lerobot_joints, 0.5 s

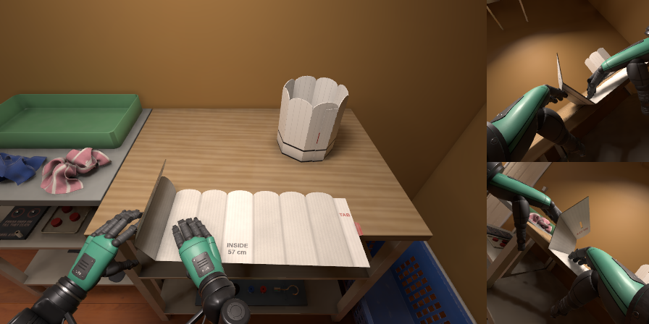R joints 7 10 -55 96 116 26 -108, 422 135 771, 59 33 -74, 63 39 67, 96, tips 15 -12 123, 21 106 124, 4 106 125, -13 107 122, -28 105 102. L joints -27 36 1 107 -12 26 42, 425 243 805, 71 -38 -59, -53 27 -81, 96, tips 15 12 123, 21 -105 125, 4 -106 125, -13 -107 122, -28 -104 102. Torso joints 258. Base. Head 0 36. Camera 135 0 1318, 74 0 -67, 0 -100 0
{"right_j1.pos": 7.0, "right_j2.pos": 10.5, "right_j3.pos": -55.4, "right_j4.pos": 96.2, "right_j5.pos": 116.3, "right_j6.pos": 26.4, "right_j7.pos": -108.1, "right_grip.pos": 100, "right_thumb_x.pos": 15.1, "right_thumb_y.pos": -12.3, "right_thumb_z.pos": 122.9, "right_index_x.pos": 21.3, "right_index_y.pos": 105.9, "right_index_z.pos": 123.5, "right_middle_x.pos": 4.2, "right_middle_y.pos": 106.5, "right_middle_z.pos": 124.8, "right_ring_x.pos": -12.7, "right_ring_y.pos": 107.3, "right_ring_z.pos": 121.6, "right_little_x.pos": -28.1, "right_little_y.pos": 104.7, "right_little_z.pos": 102.0, "left_j1.pos": -27.0, "left_j2.pos": 36.3, "left_j3.pos": 1.0, "left_j4.pos": 107.2, "left_j5.pos": -12.5, "left_j6.pos": 26.0, "left_j7.pos": 42.1, "left_grip.pos": 100, "left_thumb_x.pos": 15.3, "left_thumb_y.pos": 12.4, "left_thumb_z.pos": 123.0, "left_index_x.pos": 20.8, "left_index_y.pos": -104.5, "left_index_z.pos": 124.6, "left_middle_x.pos": 3.9, "left_middle_y.pos": -106.2, "left_middle_z.pos": 125.3, "left_ring_x.pos": -12.5, "left_ring_y.pos": -106.9, "left_ring_z.pos": 121.6, "left_little_x.pos": -28.1, "left_little_y.pos": -104.4, "left_little_z.pos": 102.2, "t1.pos": 258.4, "forward.pos": 0.0, "left.pos": 0.0, "turn_left.pos": 0.0, "pan.pos": -0.1, "tilt.pos": 36.0}

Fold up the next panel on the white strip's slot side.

{"right_j1.pos": 7.2, "right_j2.pos": 10.5, "right_j3.pos": -55.5, "right_j4.pos": 95.9, "right_j5.pos": 117.2, "right_j6.pos": 26.5, "right_j7.pos": -108.7, "right_grip.pos": 91, "right_thumb_x.pos": 15.2, "right_thumb_y.pos": -12.2, "right_thumb_z.pos": 122.9, "right_index_x.pos": 21.3, "right_index_y.pos": 97.3, "right_index_z.pos": 126.2, "right_middle_x.pos": 4.9, "right_middle_y.pos": 102.3, "right_middle_z.pos": 126.2, "right_ring_x.pos": -12.7, "right_ring_y.pos": 107.2, "right_ring_z.pos": 121.6, "right_little_x.pos": -28.4, "right_little_y.pos": 105.0, "right_little_z.pos": 101.8, "left_j1.pos": -26.5, "left_j2.pos": 34.2, "left_j3.pos": -1.6, "left_j4.pos": 110.9, "left_j5.pos": -13.7, "left_j6.pos": 21.7, "left_j7.pos": 40.3, "left_grip.pos": 100, "left_thumb_x.pos": 14.8, "left_thumb_y.pos": 12.6, "left_thumb_z.pos": 122.8, "left_index_x.pos": 21.3, "left_index_y.pos": -106.5, "left_index_z.pos": 123.9, "left_middle_x.pos": 4.0, "left_middle_y.pos": -106.2, "left_middle_z.pos": 125.3, "left_ring_x.pos": -12.6, "left_ring_y.pos": -106.9, "left_ring_z.pos": 121.5, "left_little_x.pos": -28.1, "left_little_y.pos": -104.4, "left_little_z.pos": 102.2, "t1.pos": 258.2, "forward.pos": 0.0, "left.pos": 0.0, "turn_left.pos": 0.0, "pan.pos": -0.1, "tilt.pos": 36.0}
